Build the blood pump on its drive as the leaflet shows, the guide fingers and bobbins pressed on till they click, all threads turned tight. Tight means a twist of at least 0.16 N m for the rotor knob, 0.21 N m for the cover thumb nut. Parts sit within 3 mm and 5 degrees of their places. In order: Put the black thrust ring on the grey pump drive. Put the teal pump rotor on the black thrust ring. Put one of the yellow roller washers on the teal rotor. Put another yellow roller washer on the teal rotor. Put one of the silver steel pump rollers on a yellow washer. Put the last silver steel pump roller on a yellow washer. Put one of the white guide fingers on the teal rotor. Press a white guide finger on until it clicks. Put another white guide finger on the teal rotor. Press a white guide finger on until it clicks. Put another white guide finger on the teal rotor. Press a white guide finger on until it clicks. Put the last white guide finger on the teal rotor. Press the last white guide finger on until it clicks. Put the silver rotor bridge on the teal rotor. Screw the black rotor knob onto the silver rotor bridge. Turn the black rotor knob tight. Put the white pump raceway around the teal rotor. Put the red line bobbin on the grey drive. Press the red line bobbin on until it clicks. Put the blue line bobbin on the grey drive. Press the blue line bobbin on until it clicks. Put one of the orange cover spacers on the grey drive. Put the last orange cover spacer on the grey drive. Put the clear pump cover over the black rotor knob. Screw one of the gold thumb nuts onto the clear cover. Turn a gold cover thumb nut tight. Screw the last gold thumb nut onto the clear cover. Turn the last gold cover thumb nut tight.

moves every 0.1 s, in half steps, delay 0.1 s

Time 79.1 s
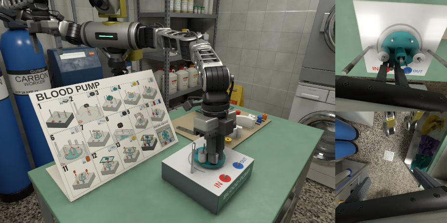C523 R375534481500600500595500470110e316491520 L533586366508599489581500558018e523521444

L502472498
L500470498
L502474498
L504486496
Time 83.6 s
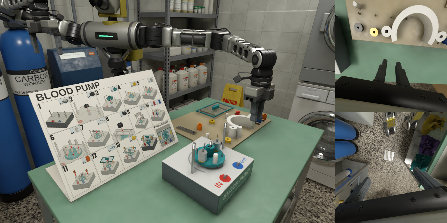C523 R375534481500600500595500470110e316491520 L584584426503600495582500558022e560519494

L541514597504500502500e505510576
L537516599504500502500e500510574
L533516601504500502500
L531514601504500502500
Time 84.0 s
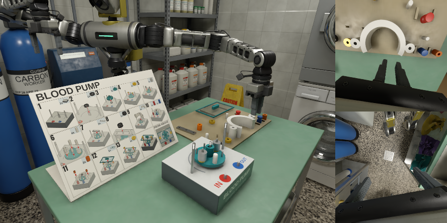C523 R375534481500600500595500470110e316491520 L593587447502600497582500558022e562522512

L527512599
L525514595502500502500
L519522577502500502500
L514530556502498502500
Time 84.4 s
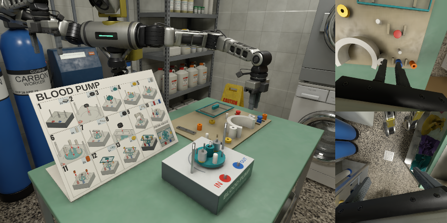C523 R375534481500600500595500470110e316491520 L599590469501600499582500558022e560522527

L507524530e496512512
L502514508e500512500
L500506500
L500502500
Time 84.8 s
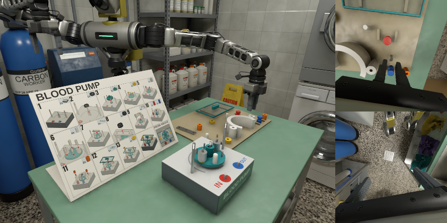C523 R375534481500600500595500470110e316491520 L600595474500600500581500558022e558524531

L500502500
hold
hold
L500522500500502500500
L498542500
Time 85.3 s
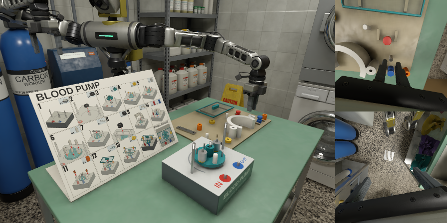C523 R375534481500600500595500470110e315491520 L600595474500600500581500558022e558525531

L498546500
L500538500
L500522498
L500508500
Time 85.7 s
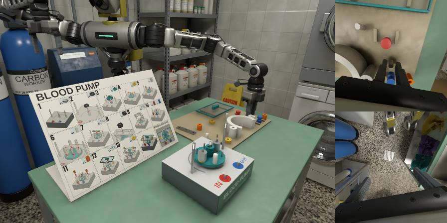C523 R375534481500600500595500470110e315491520 L600604474500600500582500558022e558527529

hold
hold
L500500500500500500478
hold
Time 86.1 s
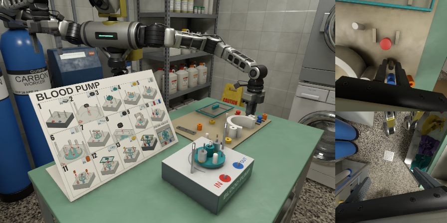C523 R375534481500600500595500470110e315491520 L600605475500600500582500558022e558528529

hold
hold
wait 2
L500488500
L500474498
